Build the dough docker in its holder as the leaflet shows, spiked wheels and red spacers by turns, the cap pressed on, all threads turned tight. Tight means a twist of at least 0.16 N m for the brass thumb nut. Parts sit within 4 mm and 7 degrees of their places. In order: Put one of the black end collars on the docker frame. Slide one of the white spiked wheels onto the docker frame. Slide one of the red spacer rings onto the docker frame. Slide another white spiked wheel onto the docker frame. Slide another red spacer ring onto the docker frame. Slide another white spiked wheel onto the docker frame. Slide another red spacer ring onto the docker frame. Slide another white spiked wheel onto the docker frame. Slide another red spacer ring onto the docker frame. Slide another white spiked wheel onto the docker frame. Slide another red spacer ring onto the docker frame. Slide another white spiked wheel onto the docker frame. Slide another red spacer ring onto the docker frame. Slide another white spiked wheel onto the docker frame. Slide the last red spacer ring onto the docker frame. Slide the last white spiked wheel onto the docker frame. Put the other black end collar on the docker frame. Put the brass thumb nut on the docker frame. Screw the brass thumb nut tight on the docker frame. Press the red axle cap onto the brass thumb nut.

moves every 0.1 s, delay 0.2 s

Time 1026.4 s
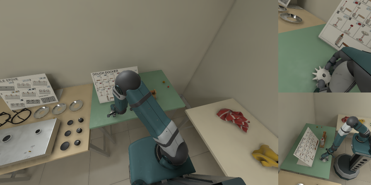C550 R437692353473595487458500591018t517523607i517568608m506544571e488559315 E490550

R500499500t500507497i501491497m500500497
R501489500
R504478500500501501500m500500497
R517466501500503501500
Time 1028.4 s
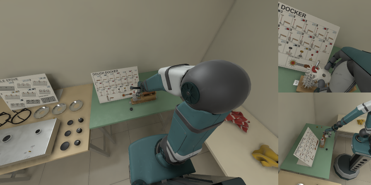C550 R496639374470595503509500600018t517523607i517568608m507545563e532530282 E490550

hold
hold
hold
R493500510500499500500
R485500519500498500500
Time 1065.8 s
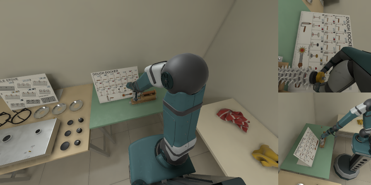C550 R487645385525591534421499561015t514523625i515563625m506544574e524534295 E490550

R505498504482544528500t503518496i502486496m500500497
R506499502487545530500t503517496m500500497
R507499501492545532500m500500497
R507500499497543534500i502485495m500500497
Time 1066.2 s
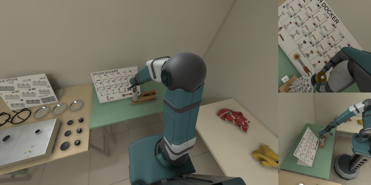C550 R488645386495600499472499596014t514525624i515563625m506544570e525534297 E490550

R507502497502540536500
R507503496508535537500m500500497
R506504495512529537500
R505504496512520531500t504516496m500500497
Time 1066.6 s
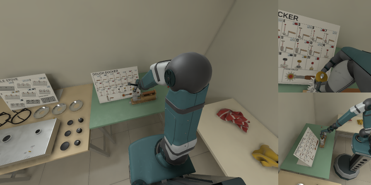C550 R488645386449585516529499596014t513525624i515564625m506544566e526534296 E490550

R503503496511513523500
R502502498507506513500
R501500499503502505500
Rm500501499
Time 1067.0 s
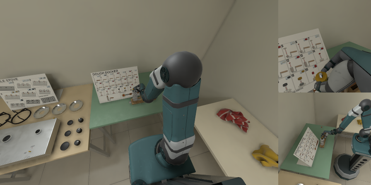C550 R489645385430560539548500587014t514525624i515564625m506544564e525536303 E490550

hold
R500499500499499499500t503512498i502488497
R499499501496496492500t501504499i501496499m500499500
R498497502492492484500t500499500i500501500m500499501
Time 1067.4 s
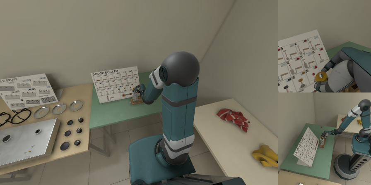C550 R489645385430560539549500587014t514525624i515564625m506545563e525536303 E490550

R496496503489484474500t500497500i500503500
R495496504488476466500t500495500i500504500
R495496504491469462500t500495500i500506499m500501504
R495496503495463463500t501499500m500499507
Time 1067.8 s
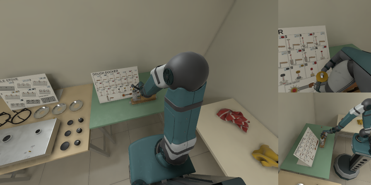C550 R488645386449585516529499596018t514522624i515568626m506544564e526534297 E490550

R494497501500459465500i500503500m500499507
R493499500504456467500m500500506
R493500498510455469500m500500504
R494501496515455471500i500499500
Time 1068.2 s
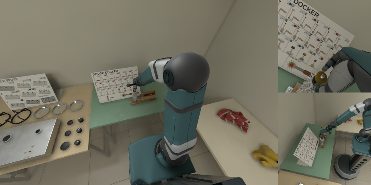C550 R488644386489599499480499598022t515521624i515573625m506543571e526534297 E490550

R496501494520457473500
R497502493525459474500
R498504492531463477500
R499505493533470480500t500505500i500495500
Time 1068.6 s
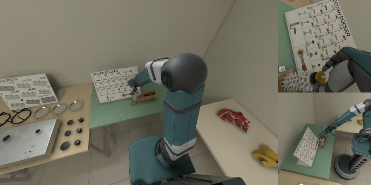C550 R487645385525591533421499562021t515521624i515572625m506543574e524534295 E490550

R500504494530478485500
R500503496521487491500i500495500
R500501499505497498500t500499500i500495500
R499498503488507505500i500495500
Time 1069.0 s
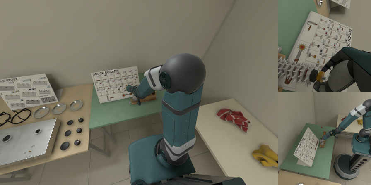C550 R487645384525563573405500532016t515524624i515568625m506543574e522534297 E490550

R500496506475517512500i500494500
R500496507468525517500t500505499i500497499
R501496507468533521500t501512498i501493498m500500498
R502496507471539524500t502518496i502487495m500500497
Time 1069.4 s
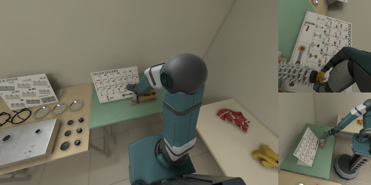C550 R487645385527584547414499551016t515523624i515564626m506543574e524534295 E490550

R504497506476542526500t502518496i502486495m500500497
R505498504482544528500i502485495m500500497
R506499502488545530500t503518496m500500497
R507500501492545532500m500500497
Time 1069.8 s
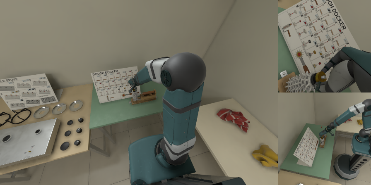C550 R487645385505600503457499590014t513525624i515563625m506543570e525534297 E490550

R507501499497543534500m500500497
R507502497502540536500
R507503496508535538500m500500497
R506504495511529538500
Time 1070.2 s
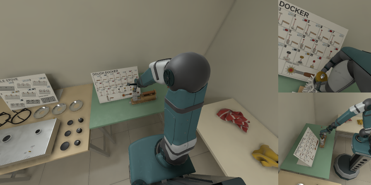C550 R488645386460591507517499599013t513525624i515564625m507544567e526534296 E490550

R505504496512521531500
R504503497511513523500m500501498
R502502498507506513500
hold
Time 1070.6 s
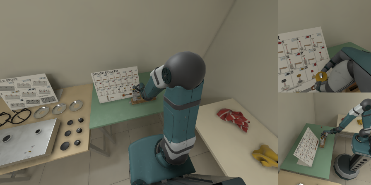C550 R489645385432563537547500588013t514525624i515564625m507544564e525536302 E490550

hold
hold
R499499501496496492500t502508498i501492498
R498497502492492483500t500499500i500499500
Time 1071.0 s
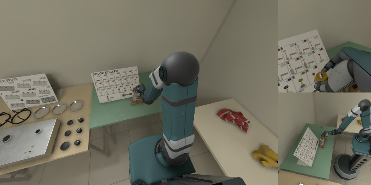C550 R489645385430559539549500587014t514526624i515564625m507545563e524537304 E490550

R497496503489484473500t499498500i500502500
R496496504488477466500t499496500i500504500
R494496504491469463500t500495500i500506500m500500502
R494496503495463463500t501497500i500506500m500500506
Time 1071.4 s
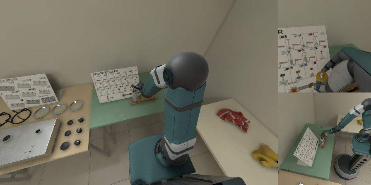C550 R488645386449584517530499595018t514523625i515567625m507545563e526534297 E490550

R494497501500459464500t501500500i500503500m500498507
R493498500504457467500t501501500m500499507
R493500498509456469500m500500505
R494501496514455471500m500500502
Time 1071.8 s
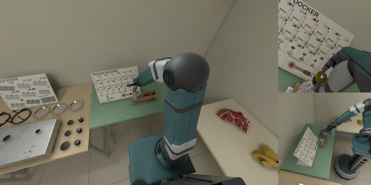C550 R488645386488599499481499598022t514521624i515572625m507543569e526534297 E490550

R496501494520456473500m499500502
R497502493526459474500
R498504492530463477500
R499504493532470480500t500506500i500494500
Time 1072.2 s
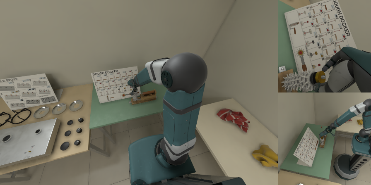C550 R488645385523594526426499568021t515521624i515572625m506543573e524534296 E490550

R499504494529478485500
R500503496522487491500t500505500i500494500
R500501500505497498500t501500500i500494500
R500499503488507505500t500499500i500494500
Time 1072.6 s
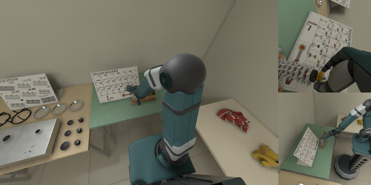C550 R487645384525566571406500534016t515524625i515567626m506543574e523534296 E490550

R500496505475517512500t501505499i501496499
R501496506469525517500t501513497i501492497m500501498
R501496507468533521500t502519495i502487495m501500497
R502497507471538524500t502518495i502485495
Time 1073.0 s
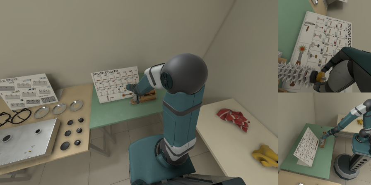C550 R487645385527581553412499547015t515524625i516564626m506543574e524534295 E490550

R503497506477542526500m500500497
R505498504482544528500m500500497
R506499503488544530500t503517496m500500497
R507500501492544531500m500500497
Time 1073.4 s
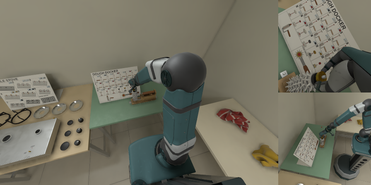C550 R487645385505600503457499590013t513526624i515564625m506544569e525534297 E490550

R507501499497542534500
R507502498502540536500t504517496m500500497
R507503496507535537500
R506504495511529537500m500500497
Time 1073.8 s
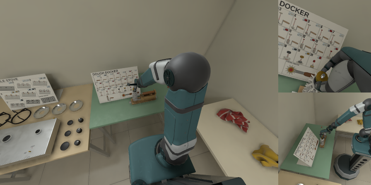C550 R488645386460591508517499599013t513526624i515565625m507544566e526534296 E490550

R505504496512521531500
R503503497511513523500
R502502498507506512500m500502499
R501500498503502505500
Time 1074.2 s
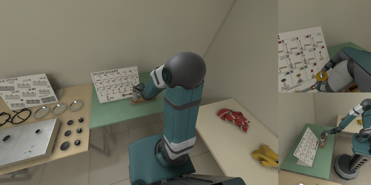C550 R489645385432564536547500588013t514527624i515565625m507544563e525536302 E490550

hold
hold
hold
R499498502496496492500t503512497i501488497
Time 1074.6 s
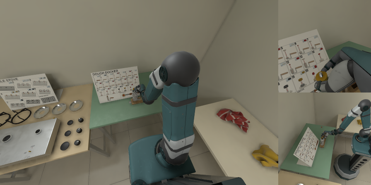C550 R489645385430560539549500587014t514527624i515565625m507545562e525537303 E490550

R498497503492491483500t501504499i500496499
R497496503489484473500t499499500i500501500
R496496504489477467500t499497500i500503500
R494496504491469463500t500495500i501505500
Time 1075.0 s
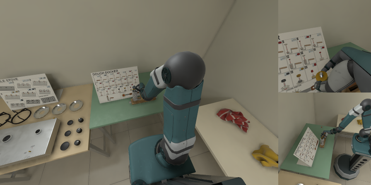C550 R489645385441577525538499593015t514525624i515566625m507546563e526534298 E490550

R494497503494463463500i500505500m500499505
R494497501500459465500t501498500m500499506
R493498500505457467500i500501500m500500506
R493500498510456469500m500500506
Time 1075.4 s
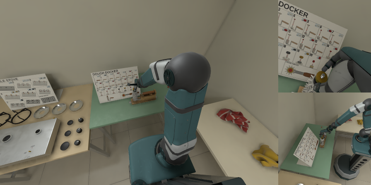C550 R488645386477597500496499600022t514521624i515571626m507545565e526534297 E490550

R494501496514456471500m500499505
R495501494520457473500m500500502
R497502493525459475500m500500502
R498504493529464477500
